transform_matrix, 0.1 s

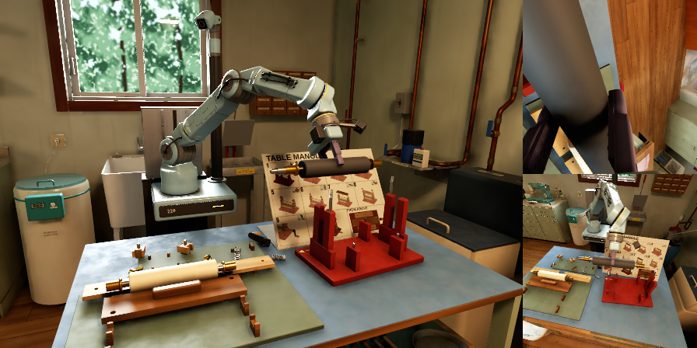R 749 308 295, 60 4 -80, 79 6 61, 43. Base. Camera 1431 -140 454, -91 33 -23, 34 94 1
matrix: -0.068 0.794 0.604 0.749 0.998 0.059 0.035 0.308 -0.007 0.605 -0.796 0.295; gripper: 0.043
base: 0.000 0.000 0.000

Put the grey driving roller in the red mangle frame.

matrix: -0.068 0.795 0.603 0.749 0.998 0.058 0.035 0.306 -0.007 0.604 -0.797 0.297; gripper: 0.034
base: 0.000 0.044 0.000
